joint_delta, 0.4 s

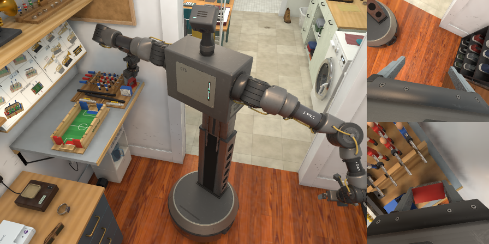R joints 113 77 108 107 50 -26 -3, -48 -711 1011, 1 -34 -94, -100 -3 0, 70. L joints -56 66 14 60 -69 -1 -100, -67 710 902, -41 -17 -90, -54 84 9, 110. Torso joints 940. Base. Camera 893 562 2074, -55 -46 -70, -63 78 -2

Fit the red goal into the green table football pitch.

R483451416545605514485494 L504501496497500501498500 B500500500
